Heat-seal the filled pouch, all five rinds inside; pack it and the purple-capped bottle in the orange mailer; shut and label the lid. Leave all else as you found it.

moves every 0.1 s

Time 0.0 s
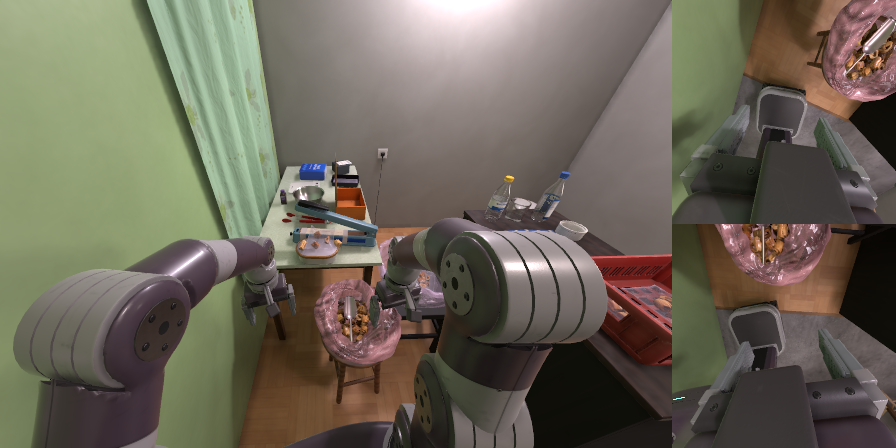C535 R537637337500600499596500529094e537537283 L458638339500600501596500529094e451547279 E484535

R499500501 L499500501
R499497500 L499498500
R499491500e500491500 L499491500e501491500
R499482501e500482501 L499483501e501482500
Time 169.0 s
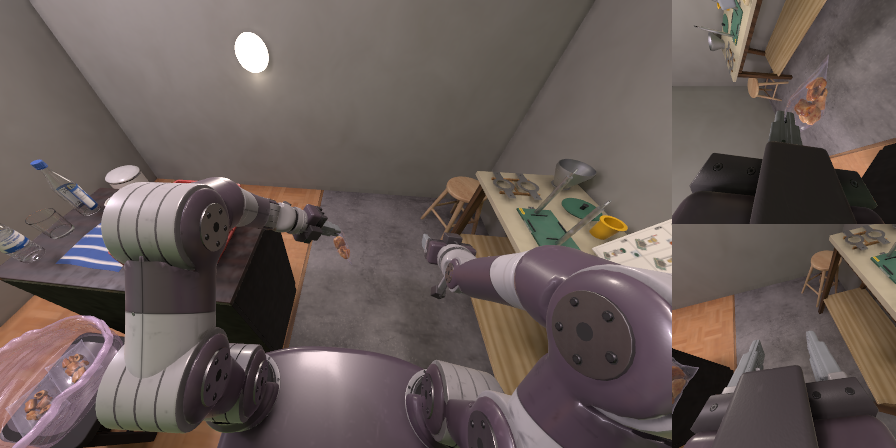C548 R572624347519558579598497479062e551537259 L502627359572562531445578472002e458544290 E505548

B505497499
B505497499
B505498499
B505498499
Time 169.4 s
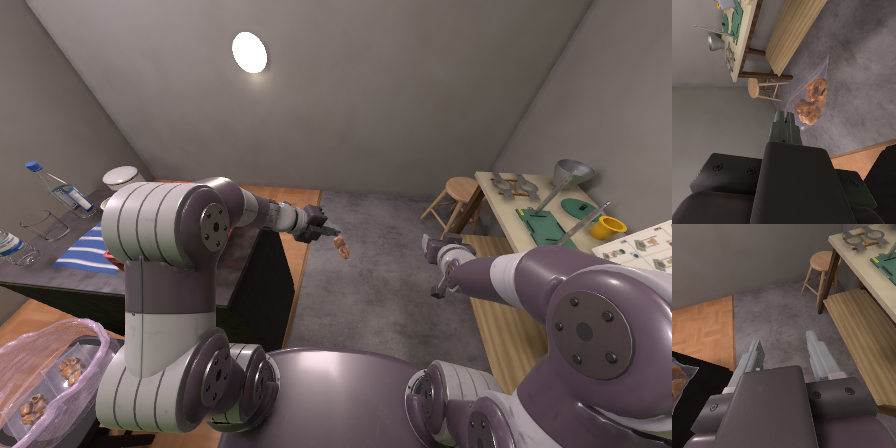C548 R572624347519558579598497479062e551537259 L502627359572562531445578472002e458544290 E505548

B505497499
B505497499
B505497499
B505498499
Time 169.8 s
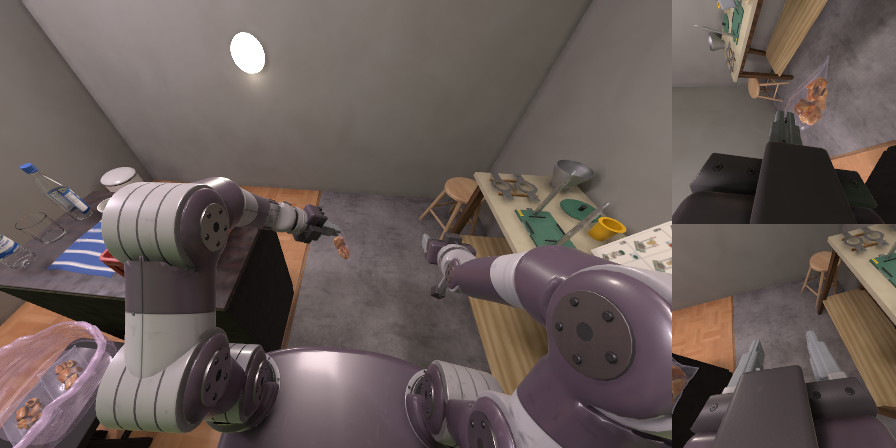C548 R572624347519558579598497479062e551537259 L502627359572562531445578472002e458544290 E505548

B505498499
B505498499
B504497499
B504497499
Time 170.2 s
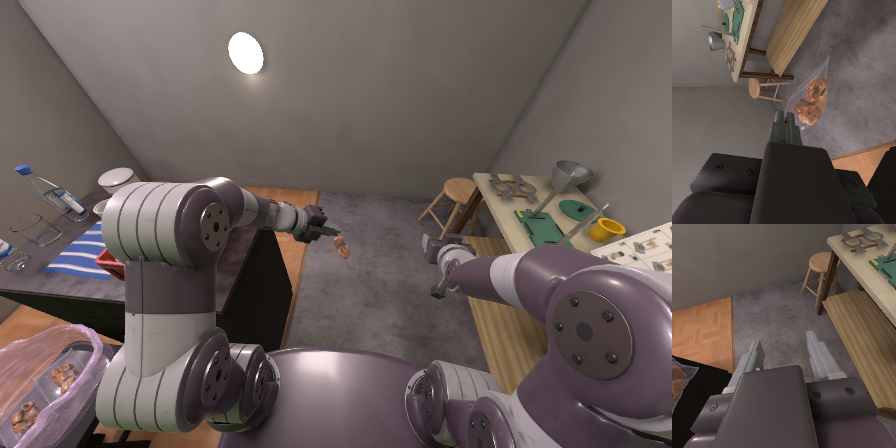C548 R572624347519558579598497479062e552537259 L502627359572562531445578472002e458544290 E505548

B504498499
B504498499
B504498499
B504498499
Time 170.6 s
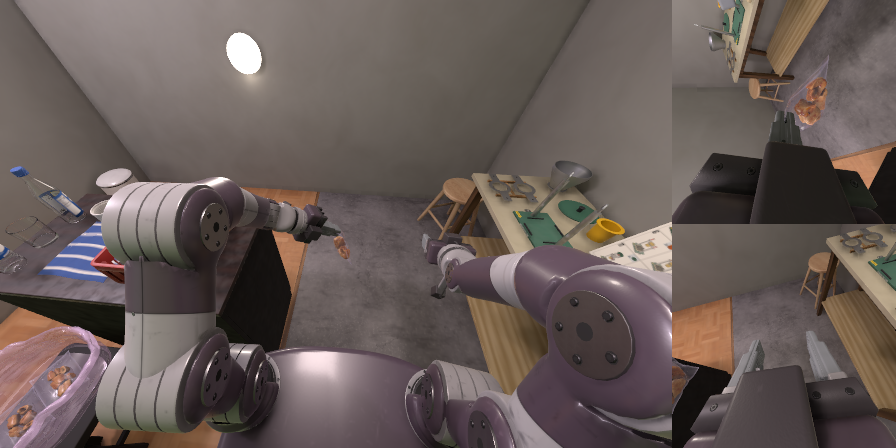C548 R572624347519558579598497479062e552537259 L502627359572562531445578472002e458544290 E505548

B503498499
B503498499
B503499499
B503499500
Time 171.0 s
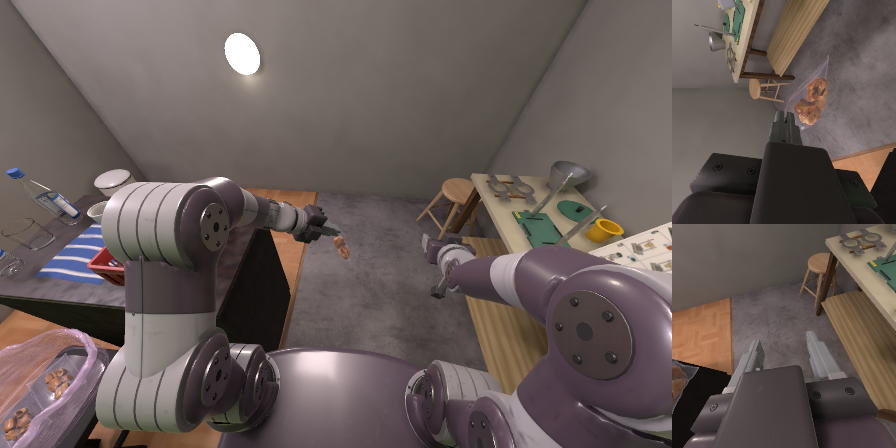C548 R572624347519558579598497479062e551537259 L502627359572562531445578472002e458544290 E505548

hold
B502499500
hold
hold
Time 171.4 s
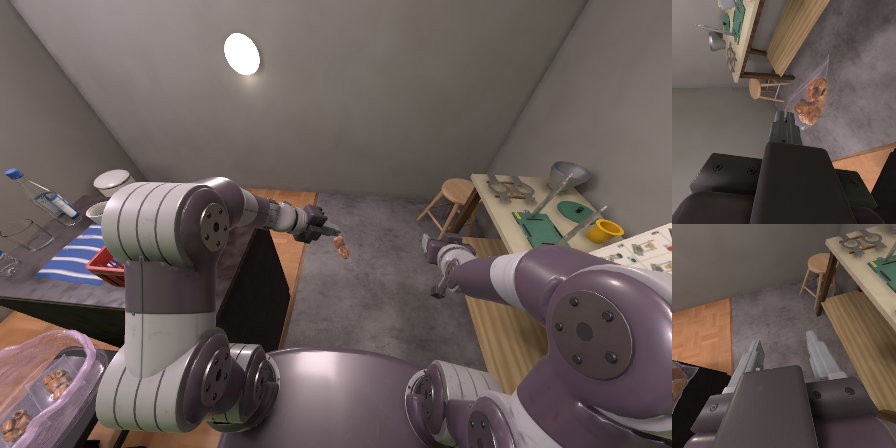C548 R572624347519558579598497479062e551537259 L502627359572562531445578472002e458544290 E505548

B501499499
hold
B502499499
B508496498
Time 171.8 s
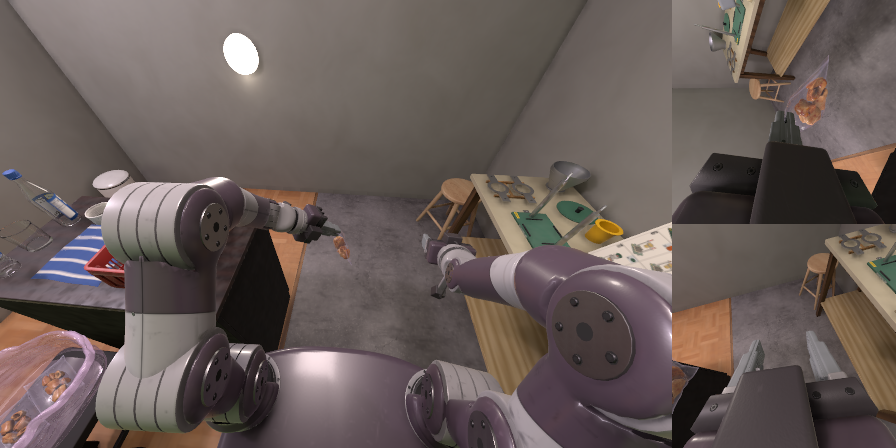C548 R572624347519558579598497479062e551537259 L502627359572562531445578472002e458544290 E505548

B517491497
B520489496
B514493497
B512498499
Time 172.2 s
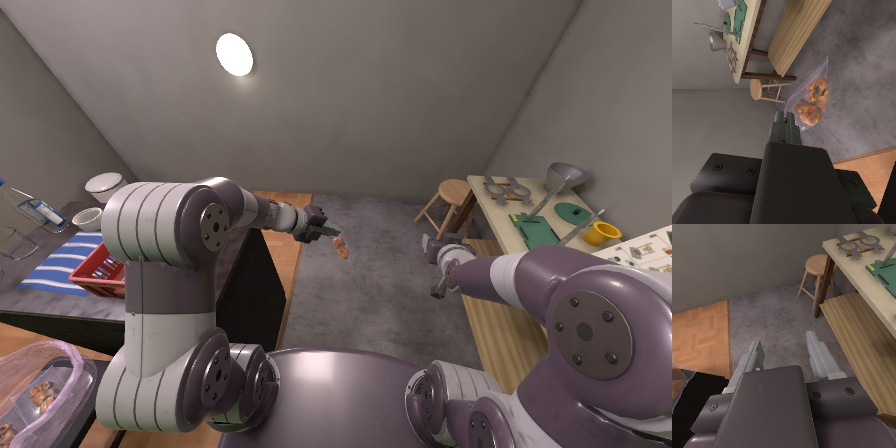C548 R571625346519558579598497479062e550537258 L501627358572562531444578472002e457544289 E505548

B522500500
B537500500
B547500500
B549500500
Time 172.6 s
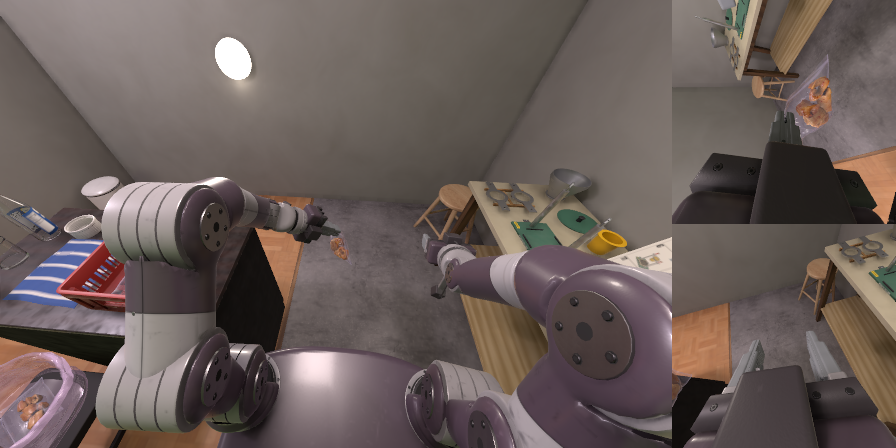C548 R572624348519557580598497479062e552537261 L502626360572562531445579472002e458544292 E505548

B543499500
B529499500
hold
hold
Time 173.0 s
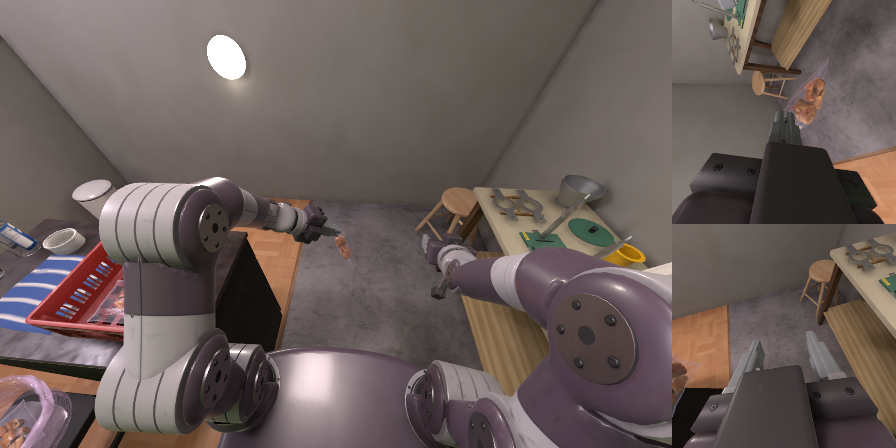C548 R572625346519558579598497479062e551537256 L502627357572562531445578472002e457544287 E505548

B499500500
B502500500
B505500500
B506500500
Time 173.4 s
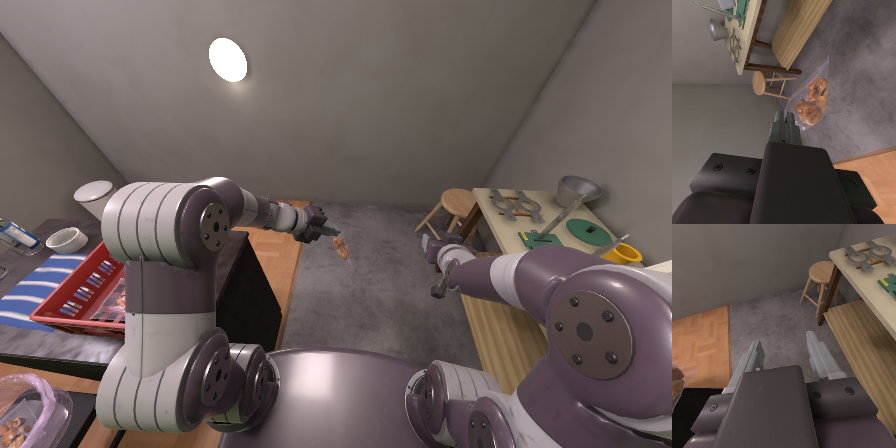C548 R572624347519558579598497479062e551537260 L502627359572562531445578472002e458544291 E505548

B506500500
B507500500
B508500500
B508500500
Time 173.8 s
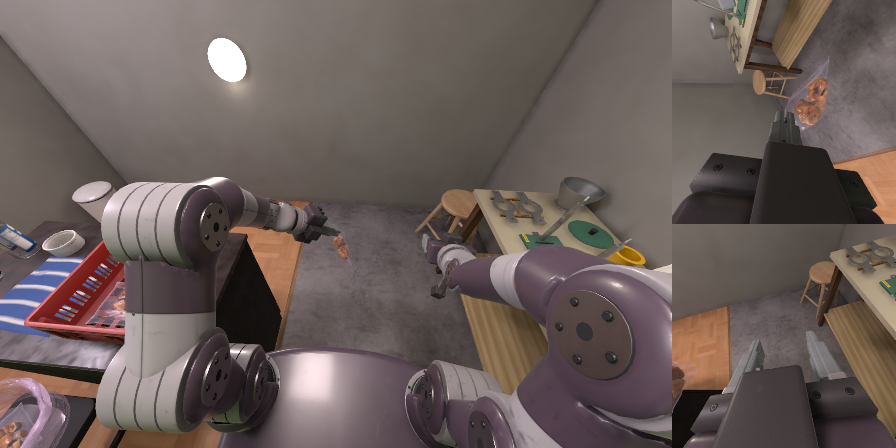C548 R572624347519558579598497479062e552537260 L502627359572562531445578472002e458544291 E505548

B509500500
B510500500
B510500500
B510500500
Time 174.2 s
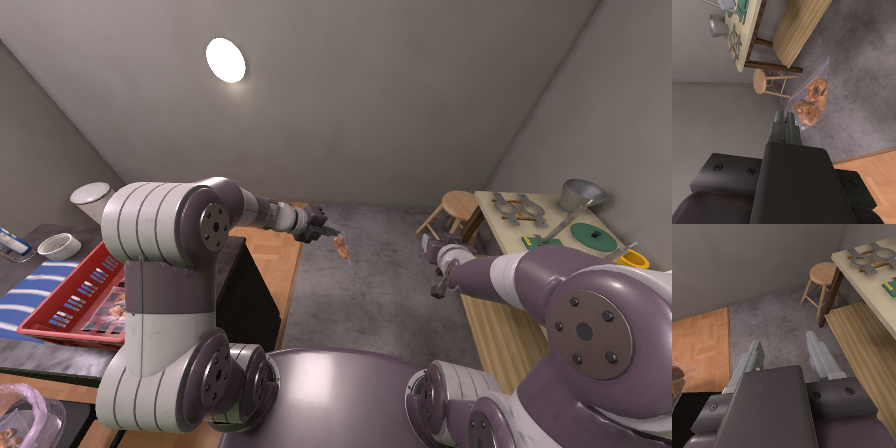C548 R572624347519558579598497479062e551537259 L502627359572562531445578472002e458544290 E505548

B511500500
B511500500
B511500500
B511499500
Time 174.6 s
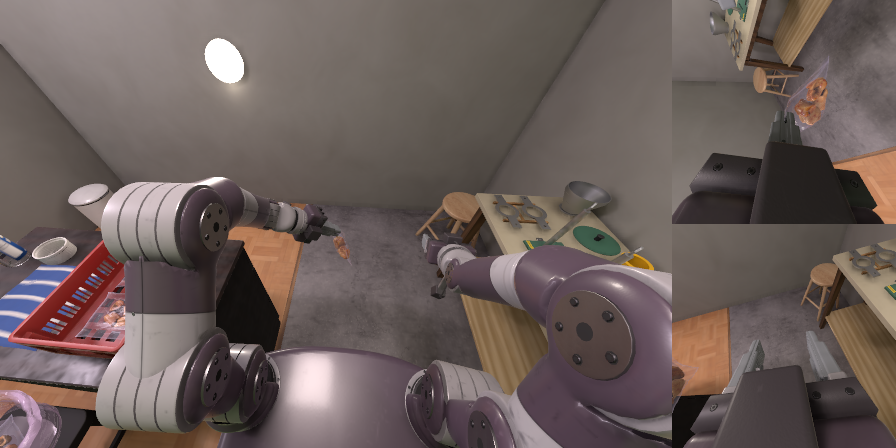C548 R572624347519558579598497479062e551537259 L502627359572562531445578472002e458544290 E505548

B511499500
B511500500
B511500500
B510500500
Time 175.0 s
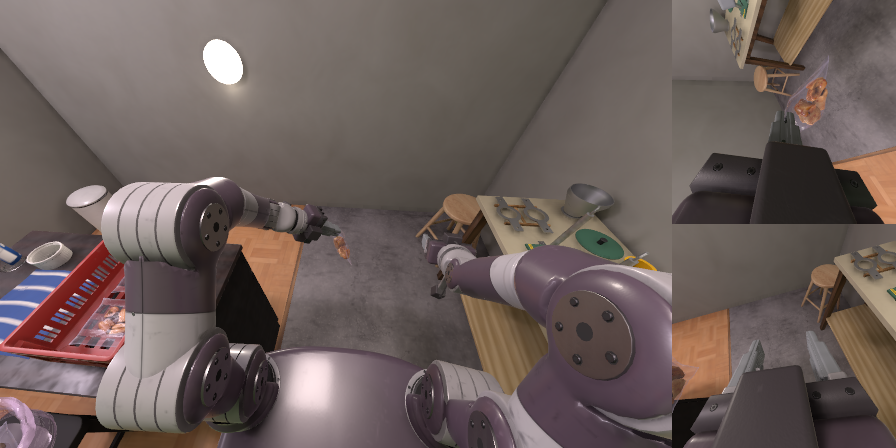C548 R572624347519558579598497479062e551537259 L502627359572562531445578472002e458544290 E505548

B509500500
B509500500
B508500500
B507500500
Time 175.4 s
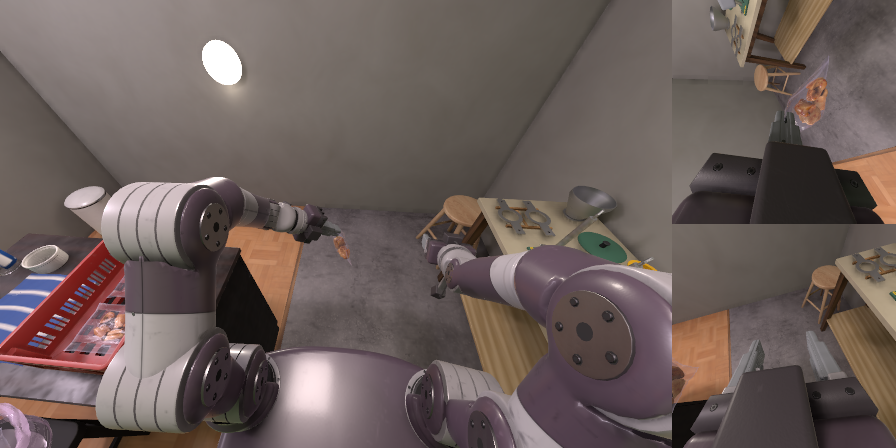C548 R572624347519558579598497479062e551537259 L502627359572562531445578472002e458544290 E505548

B507500500
B506500500
B505500500
B503500500
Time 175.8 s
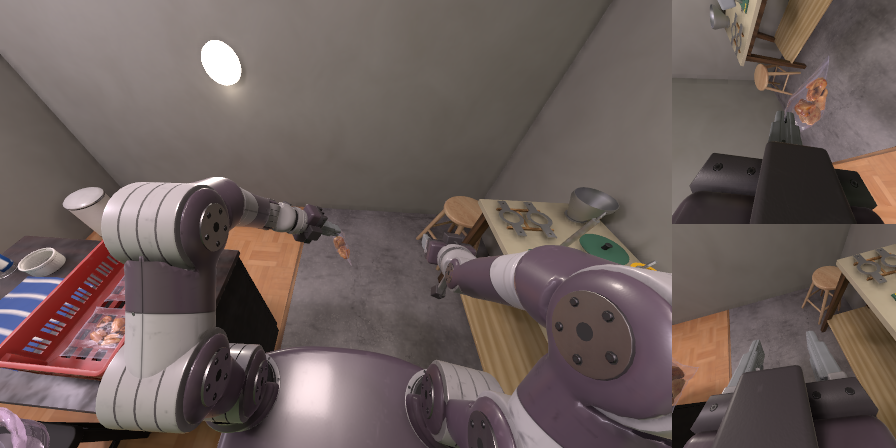C548 R572625347519558579598497479062e551537259 L502627359572562531445578472002e458544290 E505548

B502500500
hold
hold
B501500500
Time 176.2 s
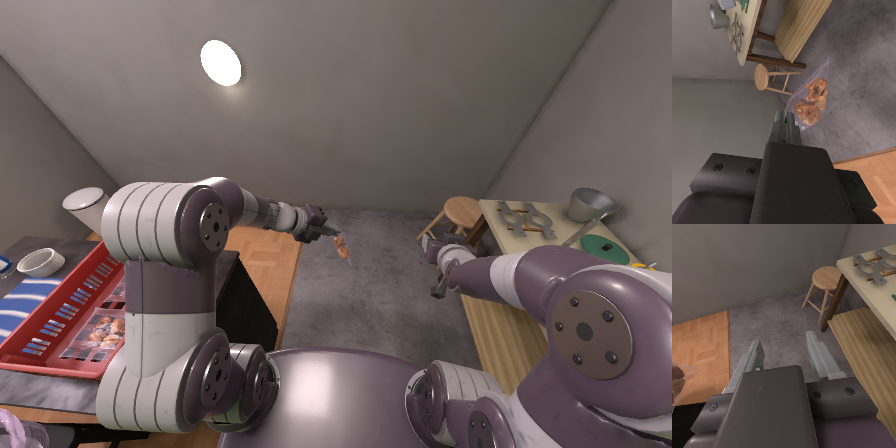C548 R572624347519558579598497479062e551537259 L502627359572562531445578472002e458544290 E505548

hold
hold
B501500500
B502500500
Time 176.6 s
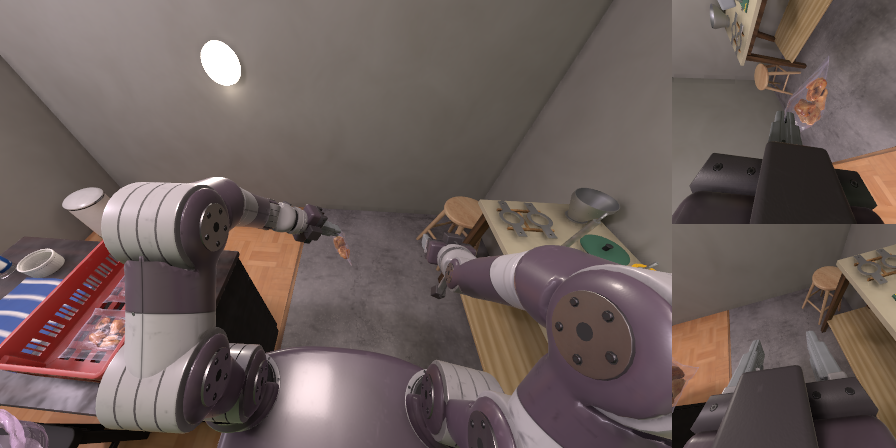C548 R572624347519558579598497479062e551537259 L502627359572562531445578472002e458544290 E505548

B503500500
B503500500
B503500500
B503500500
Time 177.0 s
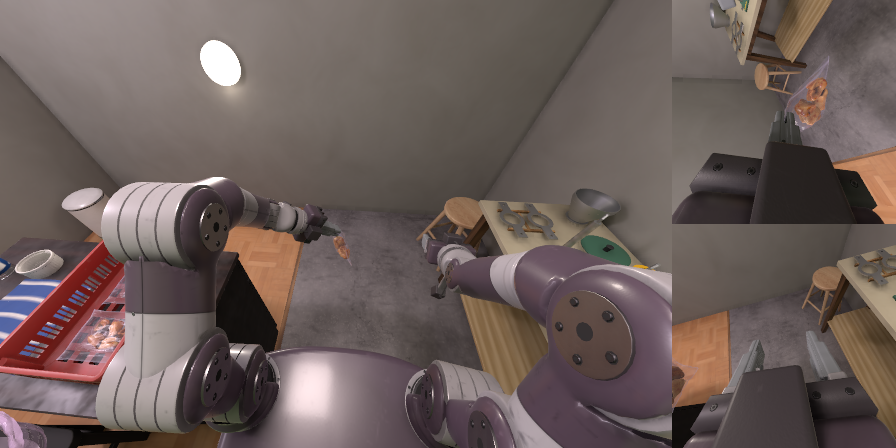C548 R572624347519558579598497479062e551537259 L502627359572562531445578472002e458544290 E505548

B503500500
B504500500
B504500500
B505500500
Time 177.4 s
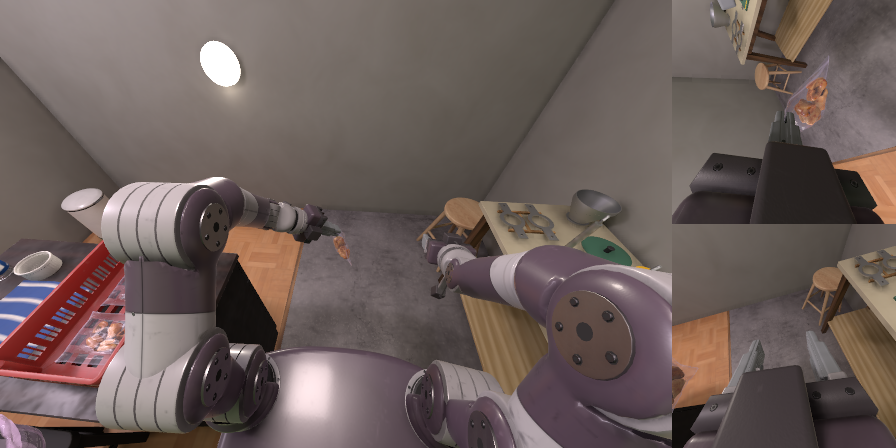C548 R572624347519558579598497479062e551537259 L502627359572562531445578472002e458544290 E505548

B505500500
B505499500
B505499500
B505500500
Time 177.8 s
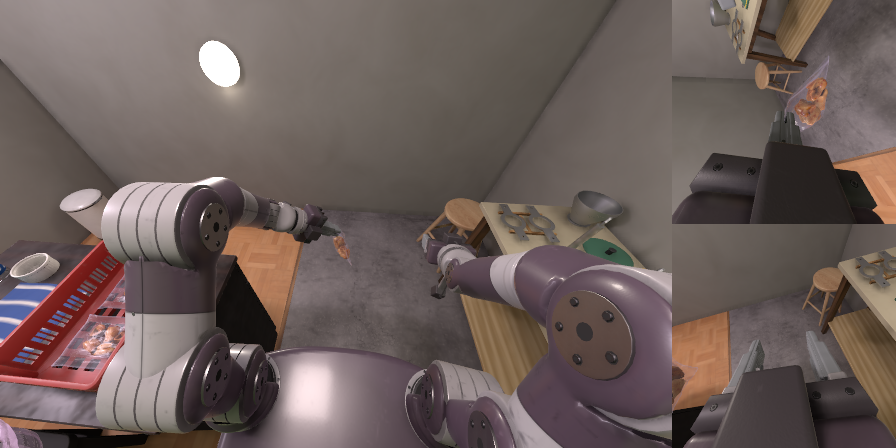C548 R572624347519558579598497479062e552537259 L502627359572562531445578472002e458544290 E505548

B505500500
B505500500
B506500500
B506500500
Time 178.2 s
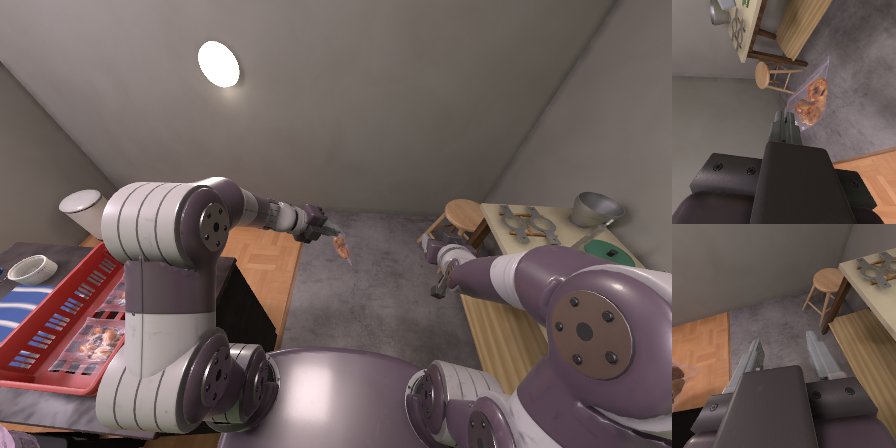C548 R572624347519558579598497479062e551537259 L502627359572562531445578472002e458544290 E505548

B506500500
B505500500
B505500500
B506500500
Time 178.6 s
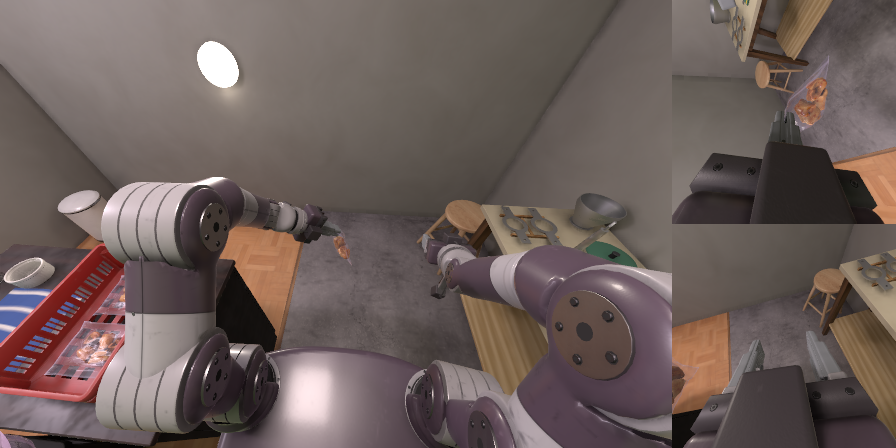C548 R572624347519558579598497479062e551537259 L502627359572562531445578472002e458544290 E505548

B506500500
B506500500
B505500500
B505500500
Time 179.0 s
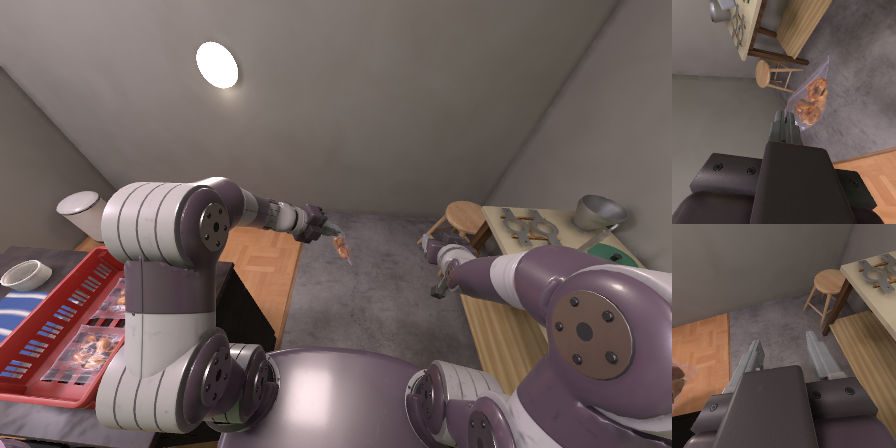C548 R572625347519558579598497479062e551537259 L502627359572562531445578472002e458544290 E505548

B505500500
B505500500
B505500500
B505500500
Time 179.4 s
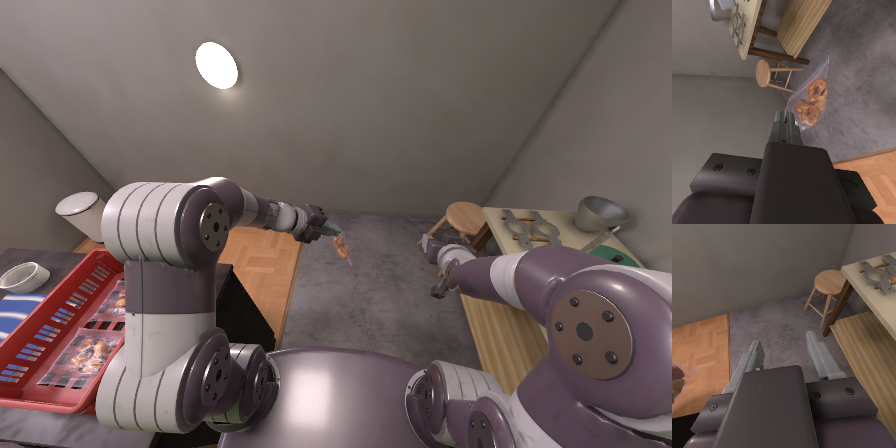C548 R572624347519558579598497479062e551537259 L502627359572562531445578472002e458544290 E505548

B504500500
B504500500
B504500500
B503500500
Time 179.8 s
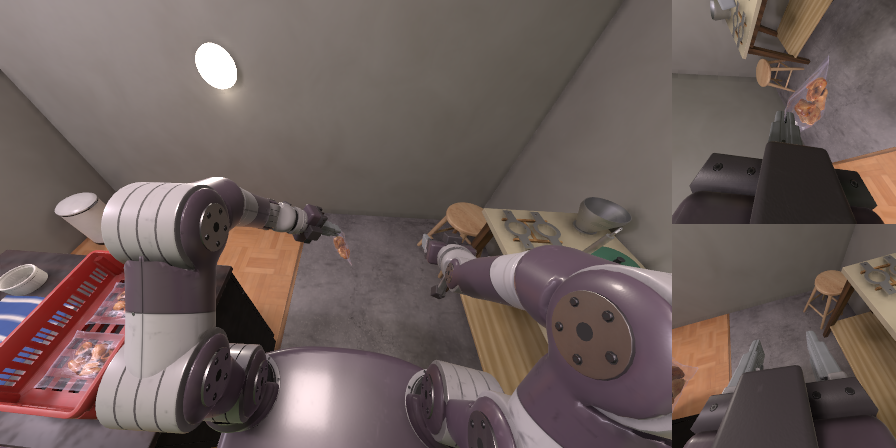C548 R572624347519558579598497479062e551537259 L502627359572562531445578472002e458544290 E505548

B503500500
hold
B502500500
B502500500
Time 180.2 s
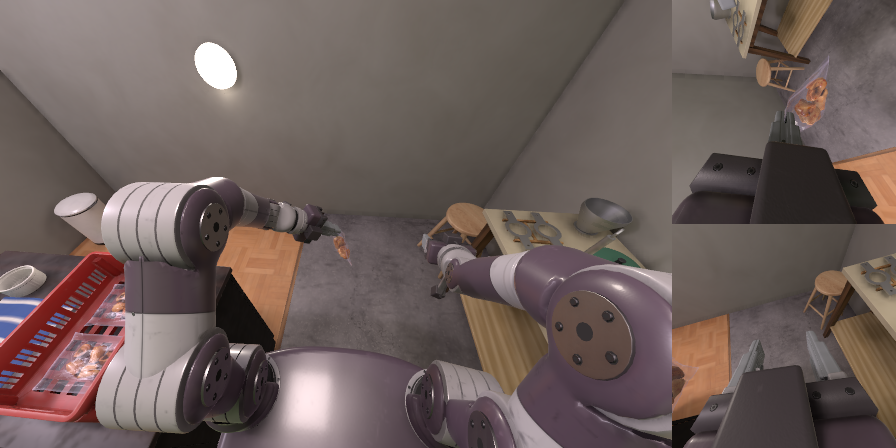C548 R572624347519558579598497479062e551537259 L502627359572562531445578472002e458544290 E505548

hold
B501500500
hold
B501500500
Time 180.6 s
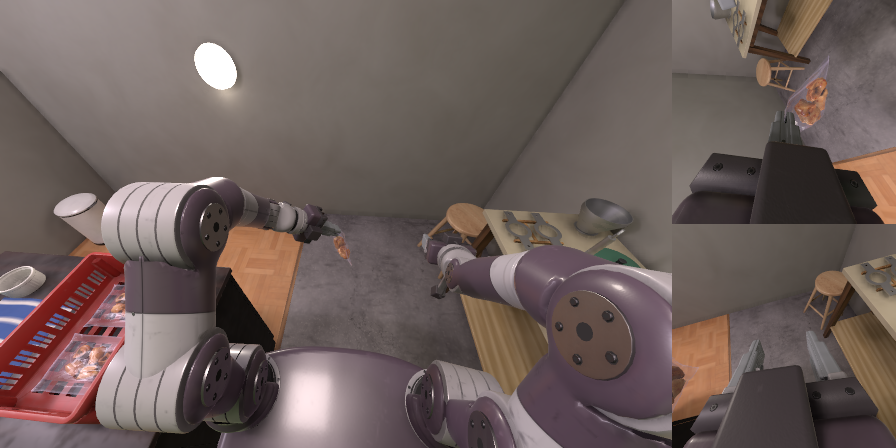C548 R572624347519558579598497479062e551537259 L502627359572562531445578472002e458544290 E505548

B504500500
B515499500
B530499501
B545499501
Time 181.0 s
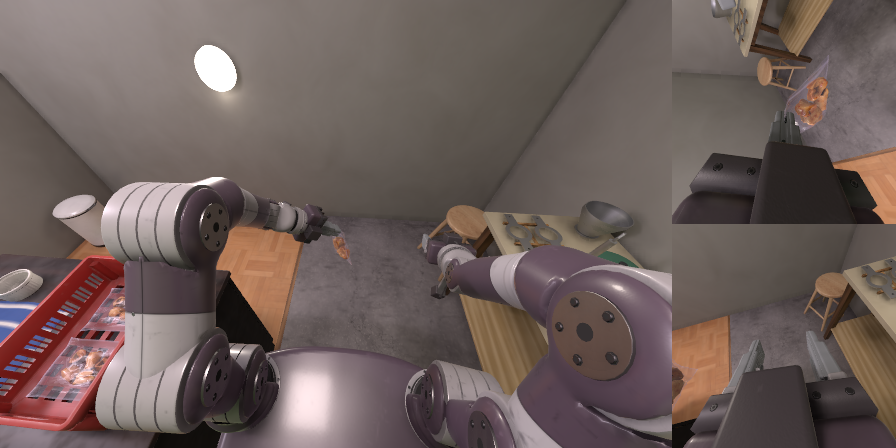C548 R572624348519557580598497479062e552537262 L502626360572562532445579473002e458544293 E505548

B553500500
B553499500
B546499500
B534499500
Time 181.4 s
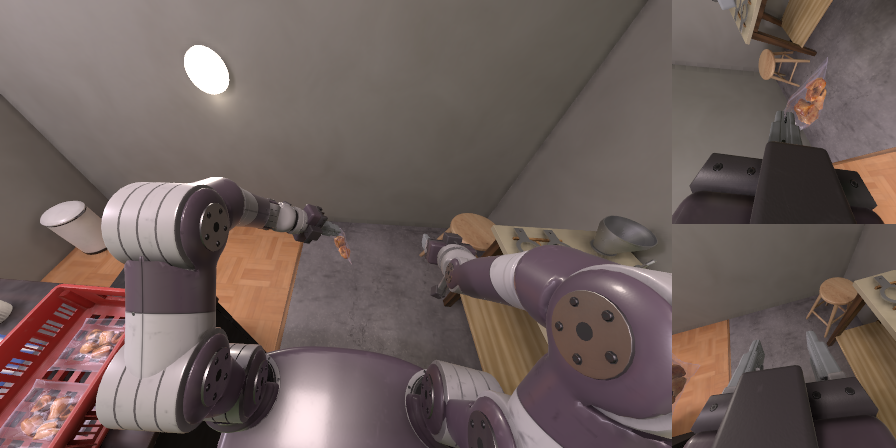C548 R572625346519558579598497479062e552537257 L502627358572562531445578472002e458544288 E505548

B517500500
hold
B500500500
B501500500
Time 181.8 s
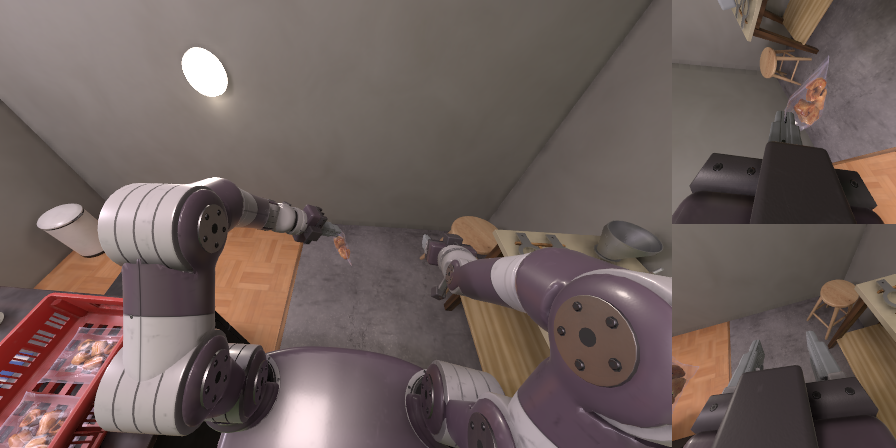C548 R572624346519557580598497479062e551537259 L502626358572562531445579472002e458544290 E505548

B503500500
B505500500
B507500500
B507500500
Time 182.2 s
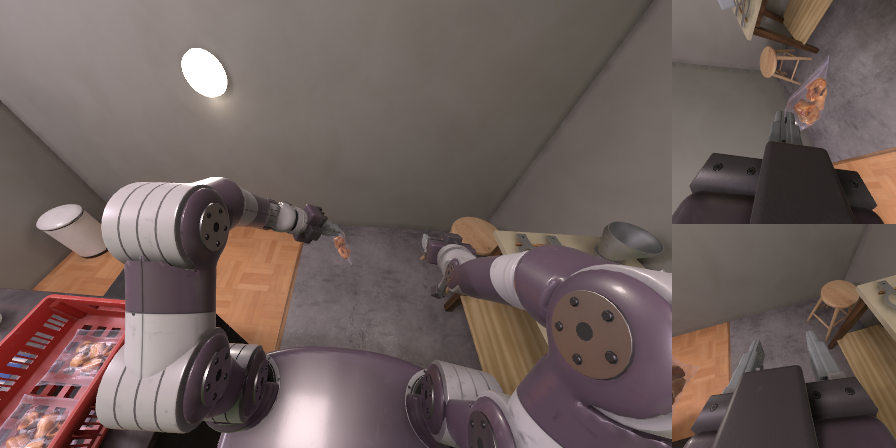C548 R572624347519558579598497479062e551537259 L502627359572562531445578472002e458544290 E505548

B507500500
B508500500
B509500500
B509500500
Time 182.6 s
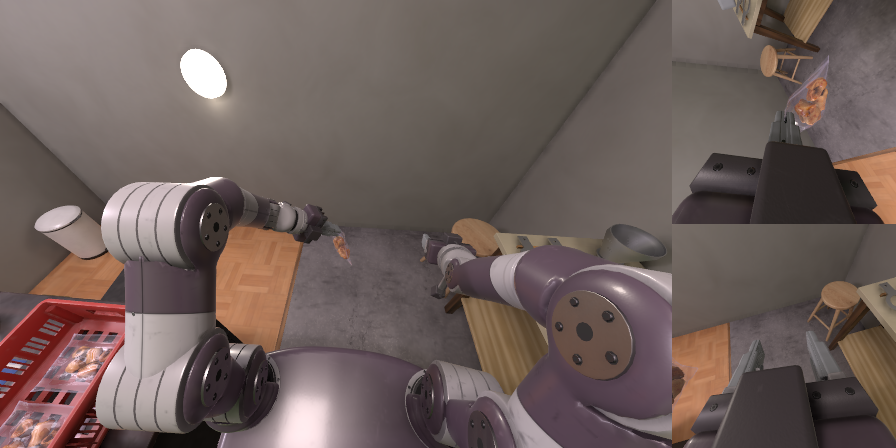C548 R572624347519558579598497479062e551537259 L502627359572562531445578472002e458544290 E505548

B510500500
B510500500
B511500500
B511500500
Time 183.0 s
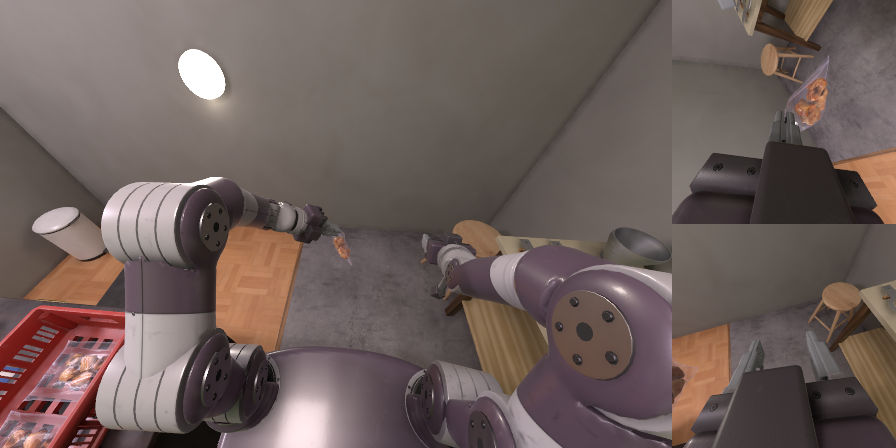C548 R572624347519558579598497479062e551537259 L502627359572562531445578472002e458544290 E505548

B512500500
B511499500
B511499500
B511500500
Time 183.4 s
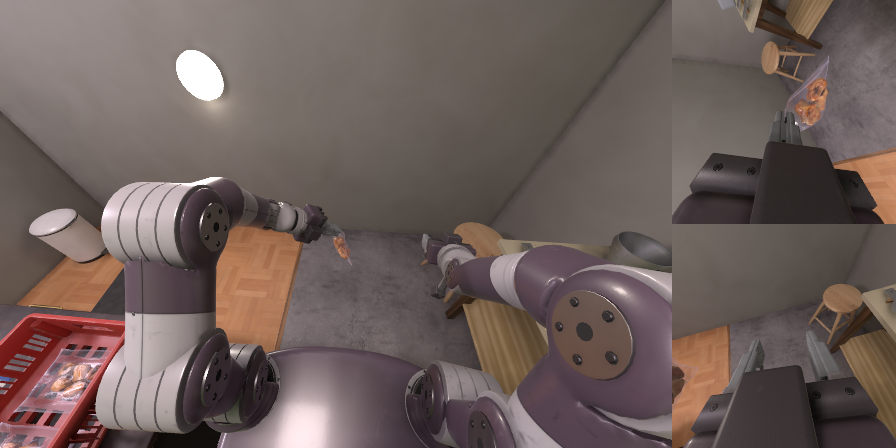C548 R572624347519558579598497479062e552537259 L502627359572562531445578472002e458544290 E505548

B511500500
B510500500
B509500500
B509500500
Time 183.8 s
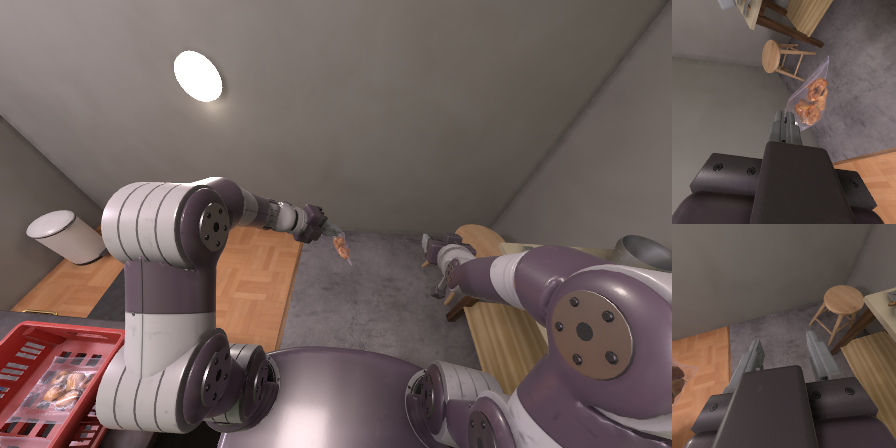C548 R572625347519558579598497479062e551537259 L502627359572562531445578472002e458544290 E505548

B509500500
B508500500
B507500500
B506500500
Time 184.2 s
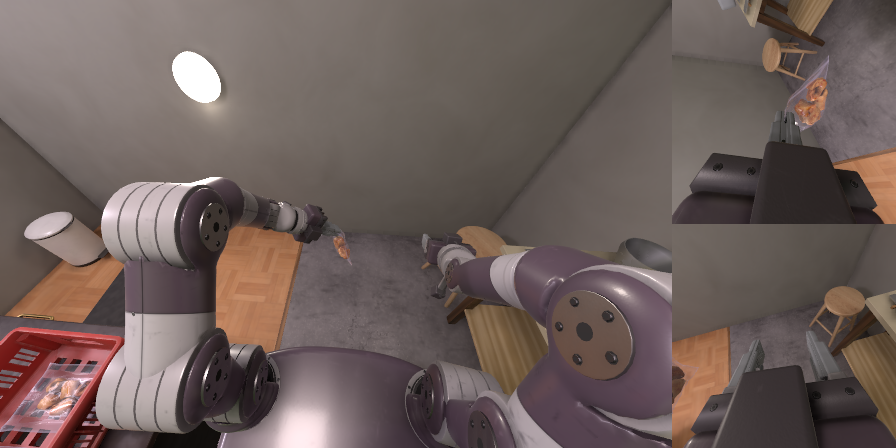C548 R572625347519558579598497479062e551537259 L502627359572562531445578472002e458544290 E505548

B505500500
B504500500
hold
B501500500
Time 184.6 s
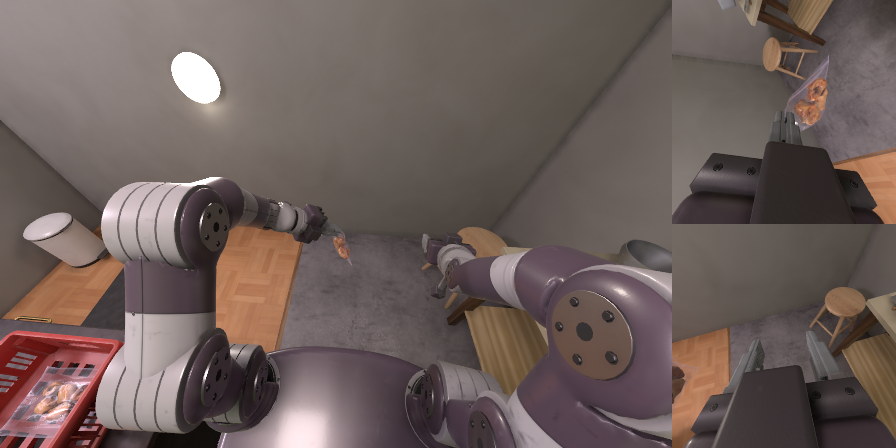C548 R572625347519558579598497479062e551537259 L502627359572562531445578472002e458544290 E505548

hold
hold
B501500500
hold
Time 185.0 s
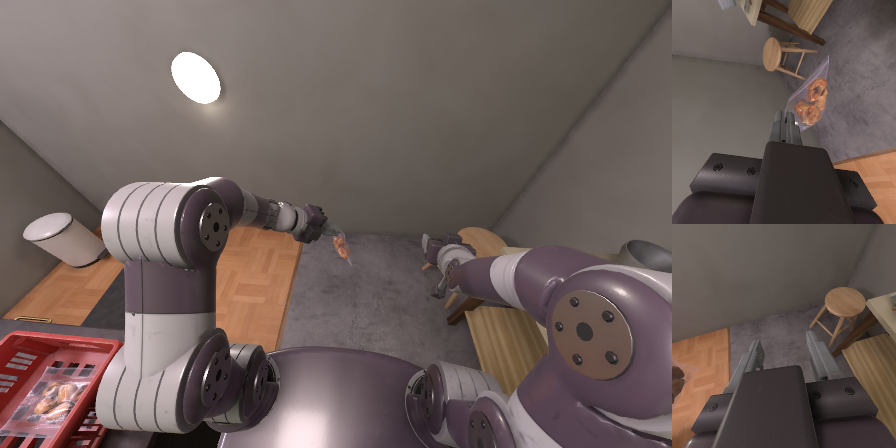C548 R572624347519558579598497479062e551537259 L502627359572562531445578472002e458544290 E505548

B502500500
hold
B502500500
B502500500
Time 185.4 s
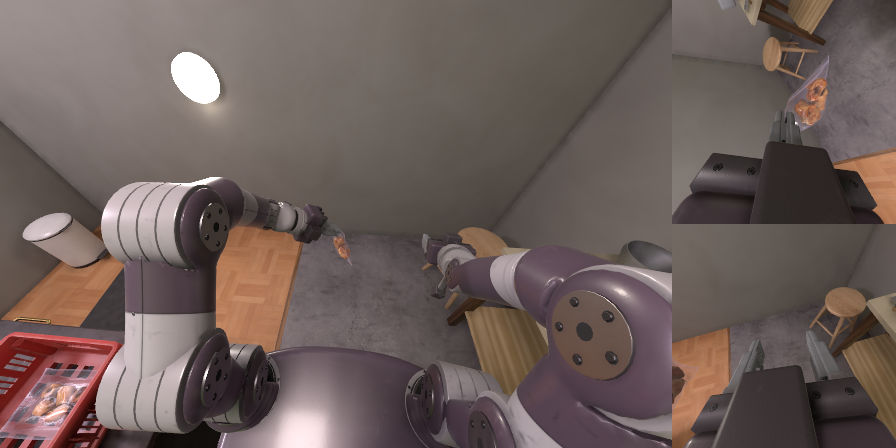C548 R572624347519558579598497479062e551537259 L502627359572562531445578472002e458544290 E505548

B503500500
B503500500
B504500500
B504500500
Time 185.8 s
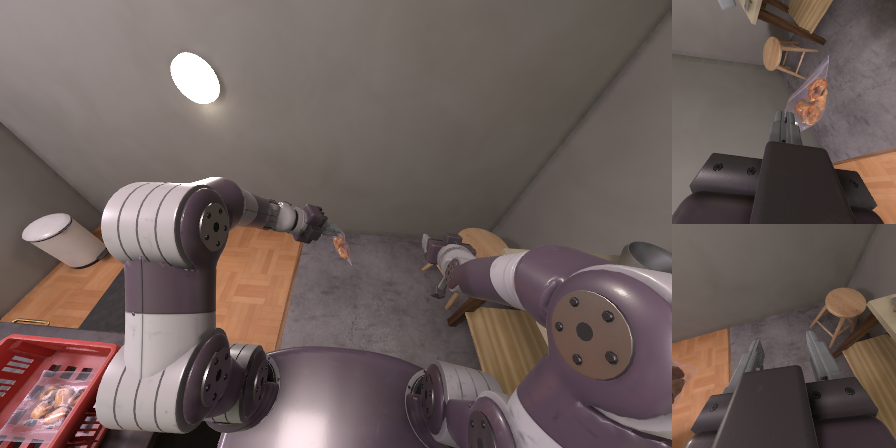C548 R572624347519558579598497479062e551537259 L502627359572562531445578472002e458544290 E505548

B504500500
B504500500
B505500500
B505500500
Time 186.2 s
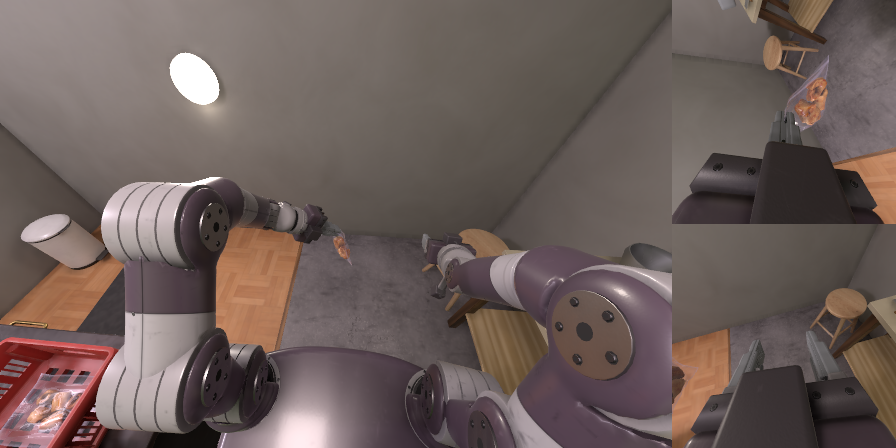C548 R572624347519558579598497479062e551537259 L502627359572562531445578472002e458544290 E505548

B505499500
B505499500
B505500500
B505500500
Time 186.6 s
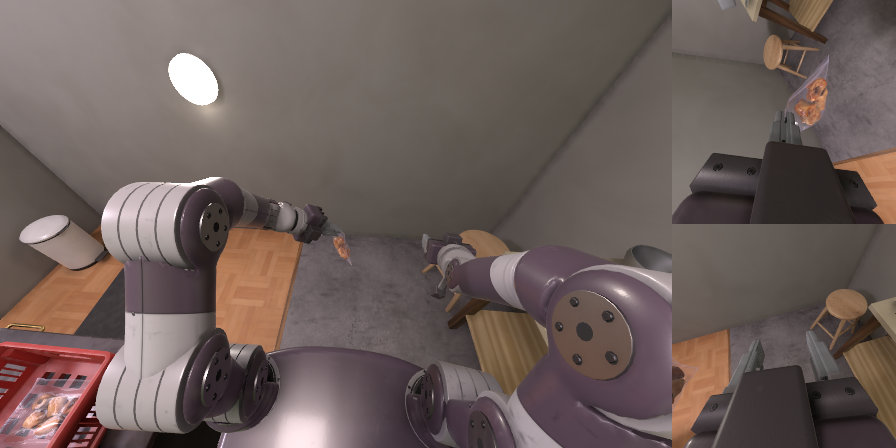C548 R572625347519558579598497479062e551537259 L502627359572562531445578472002e458544290 E505548

B505500500
B506500500
B506500500
B506500500
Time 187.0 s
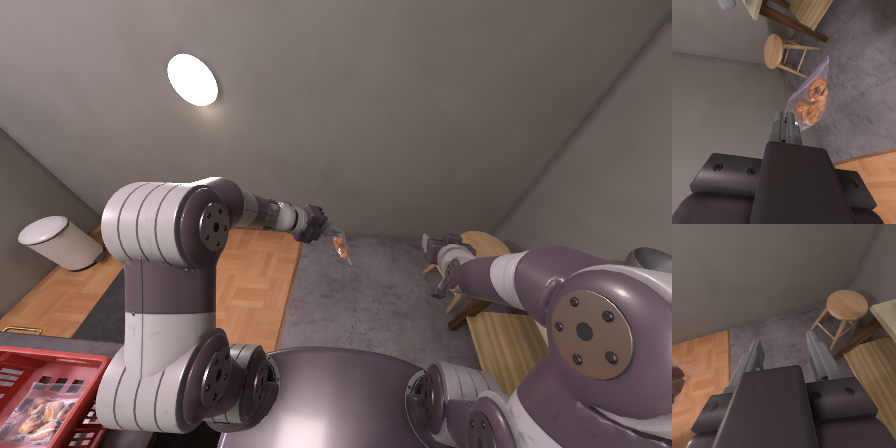C548 R572624347519558579598497479062e551537259 L502627359572562531445578472002e458544290 E505548

B506500500
B506500500
B505500500
B505500500
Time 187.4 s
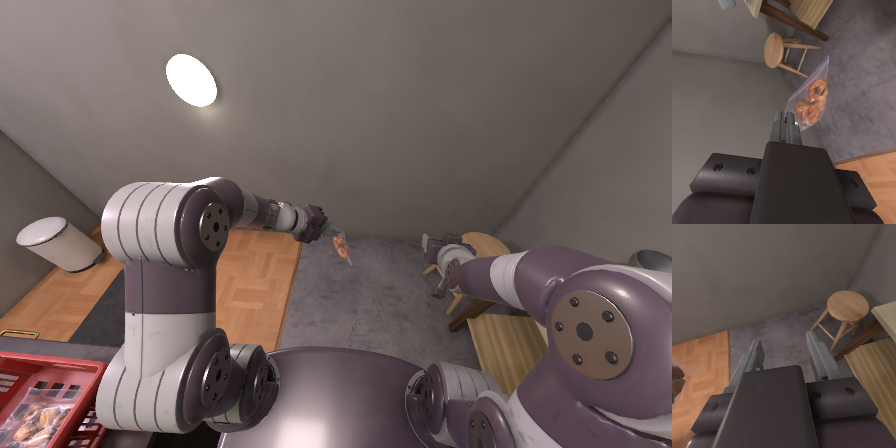C548 R572624347519558579598497479062e551537259 L502627359572562531445578472002e458544290 E505548

B505500500
B506500500
B505500500
B505500500
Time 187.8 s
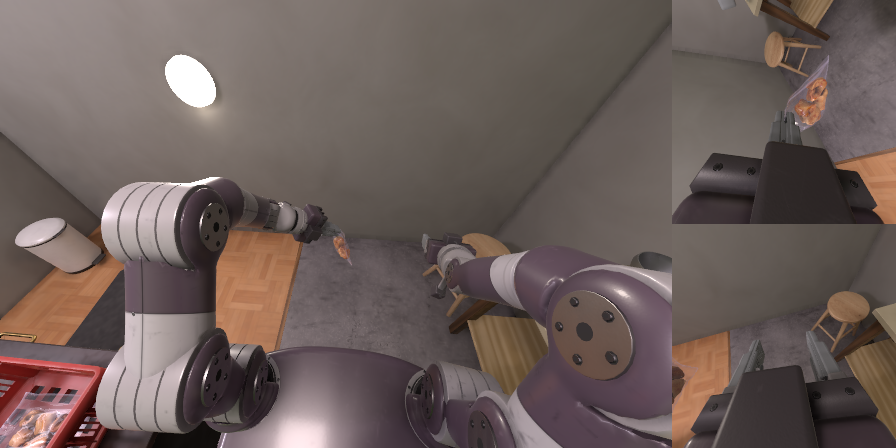C548 R572624347519558579598497479062e551537259 L502627359572562531445578472002e458544290 E505548

B505500500
B505500500
B504500500
B504500500
